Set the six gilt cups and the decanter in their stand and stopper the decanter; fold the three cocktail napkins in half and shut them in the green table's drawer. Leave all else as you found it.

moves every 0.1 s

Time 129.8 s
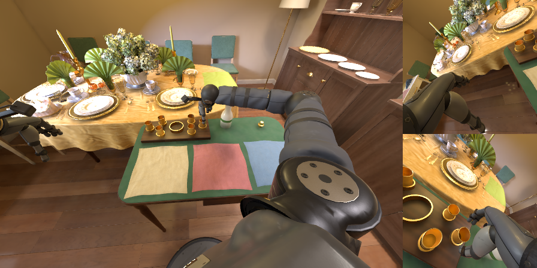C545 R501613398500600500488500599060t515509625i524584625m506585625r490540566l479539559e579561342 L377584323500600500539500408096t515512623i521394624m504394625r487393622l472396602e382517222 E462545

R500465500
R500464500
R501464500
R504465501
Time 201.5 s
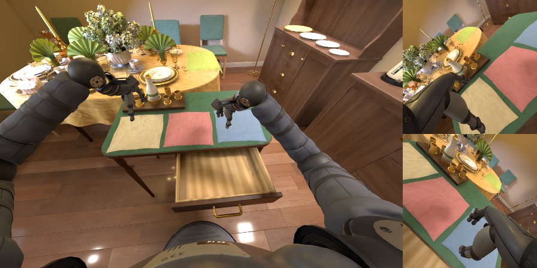C550 R524605360500600500470500595061t515509624i524585625m506585625r490541565l479539560e590599302 L434590361500600500489500401096t515512623i523394624m506394625r490460566l479461560e380571282 E494550

hold
hold
hold
hold
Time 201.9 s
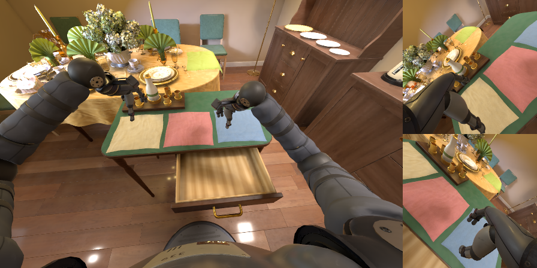C550 R524605359500600500470500595061t515509624i524585625m506585625r490541565l479539560e590599301 L434590361500600500489500401096t515512623i523394624m506394625r490460566l479461560e380571281 E494550

hold
hold
R498502503t500502500i500499500m500499500 L502503502t500494501i500510501m500507500
R496503505500501500500t501510500i499495500m500496500l500500499 L506507503t500488501i500515501m500512500
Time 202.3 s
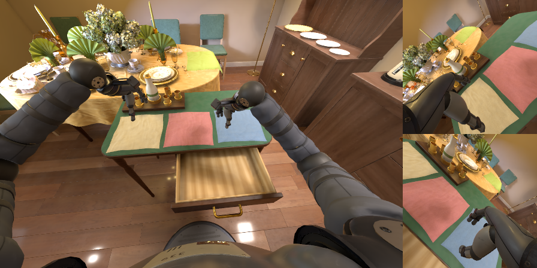C550 R524606360500600500470500595059t515510624i524584625m506584625r490541565l479539560e590600301 L435591361500600500489500401094t515509624i523401625m506398625r490460566l479461560e380571282 E494550

R494506508500502500500t500504500i500496500m500497500l501500500 L510512506500499500500t500488501i501513500m500512500
R492509512500502500500t500508500i500496500m500496500 L512517509t500487500i501511500m500512500
R489512516500503500500t500498500i500499500m500498500 L516523512500499500500t500488500i500511500m500512500
R486513519500503500500m500499500 L520527514500499500500t500488500i500506500m500512500
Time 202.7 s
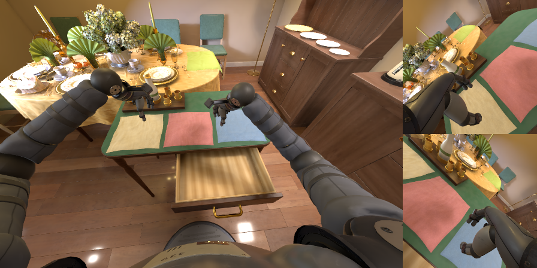C550 R520610366500600499474501597049t515516624i524580625m506580625r490541565l479539560e586600303 L441599366500600500490500400062t515492624i524417625m506414625r490460566l479461560e384575285 E494550

R484516521500504500500 L522529515500499500500t500495500i500505500m500505500
R484517523501504500500 L523531516500498500500t500496500m500504500
R485516521501504500500 L523530516t500494500i500505500m500503500r500500499l500500499
R487515518501504500500 L522529514500499500500t500498500i500501500m501502500r500500501
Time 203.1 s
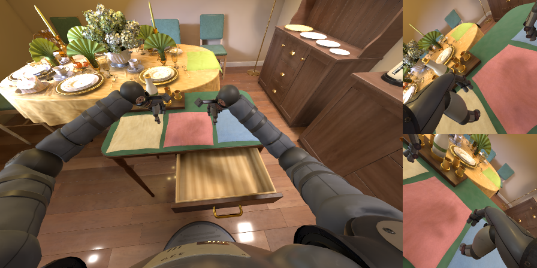C550 R513617376500600500480500598052t515514624i524580625m506580625r490541565l479539560e577601306 L451613373500600499492499400050t515485624i524421625m506420625r490460565l479461560e393581291 E494550

R490515514 L518525512r500500501
R493515509500502500500 L513522509501499500500t500502500i500498500
R496515505 L509520505
R497516502 L506519503e505505501
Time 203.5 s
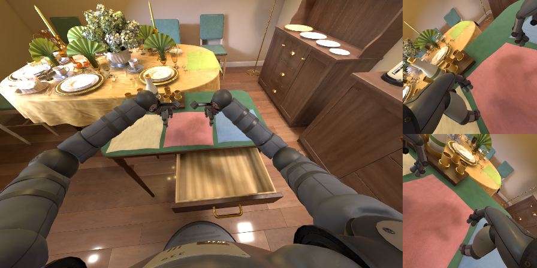C550 R510624379500600499482501598052t515514624i524580625m506580625r490541565l479539560e572602306 L457623376500600500493500400052t515487624i524420625m507420625r490460566l479461559e400586293 E494550

R499516501 L502519502
R500515500 L500518501
R500512500 L500516499
R500509500 L500511499
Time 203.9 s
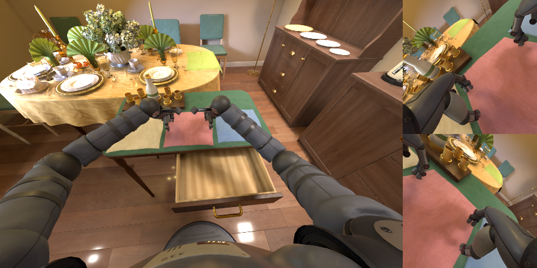C550 R510631380500600500482501598052t515514624i524580625m506580625r490541565l479539560e572605305 L457630377500600500493500400052t515487624i524420625m507420625r490460566l479461559e400588292 E494550

R500504500 L500505500
hold
L500500500
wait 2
R500502500 L500502499
R500504500 L500504499
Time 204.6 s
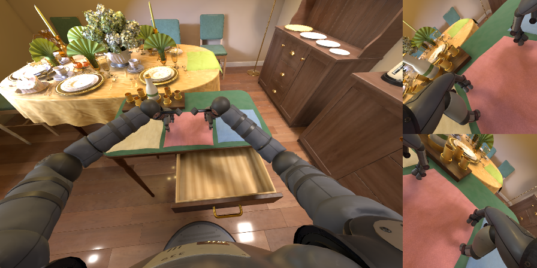C550 R510631380500600500482500598052t515514624i524580625m506580625r490541565l479539560e572605304 L457632377500600500493500400052t515487624i524420625m507420625r490460566l479461559e401589292 E494550

R500505499 L500505499500499500500
R500505499 L500505499
R500506499 L500505499
R500505499 L500505500
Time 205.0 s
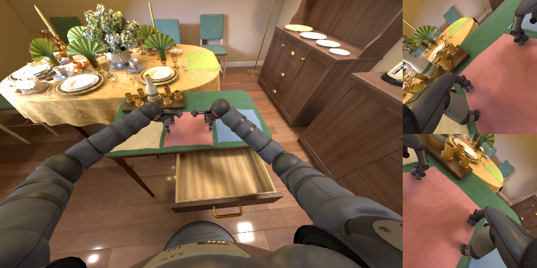C550 R510634379500600500482500598052t515514624i524580625m506580625r490541565l479539560e572606303 L457634376500600500494500400052t515487624i524420625m507420625r490460566l479461559e401590292 E494550

R500503500
hold
hold
Lm499499500
hold
hold
R500501500m500501501 L500501500
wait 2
Rt500505500i500495500m500495500 Lt500495500i500505500m500504500
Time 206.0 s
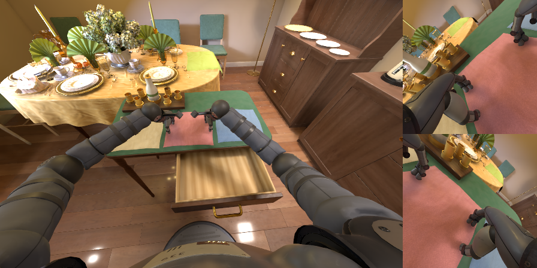C550 R510634380500600500482500598051t515514624i524580625m506580625r490541565l479539560e572606303 L457635376500600500494500400052t515487624i524420625m506420625r490460566l479461559e401590292 E494550

R500502500500500500500
Ri500495500m500495500 L500502500i500505500m500505500
Rt500504500i500496500m500495500 Lt500496500i500505500m500505500
Ri500496500m500495500 Lt500496500i500505500m500505500
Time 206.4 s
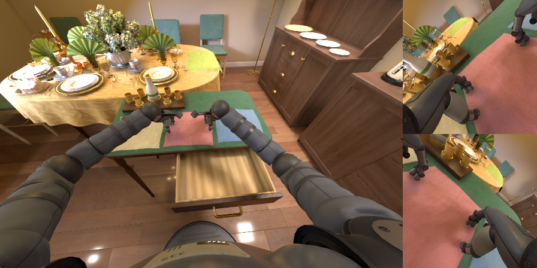C550 R510634380500600501482499598042t515518624i524574625m506577625r490541565l479539560e572607303 L457635376500600500494500400045t515484625i524424625m506424625r490460566l479461559e401590292 E494550

Rt500504500i500496500m500495500 Lt500495500i500505500m500504500
Rt500503500i500496500m500494500 Li500506500m500505500
Rt500504500i500496500m500499499 Lt500495500i500506500m500505500
Ri500496500 Lt500494499i500507499m500505500
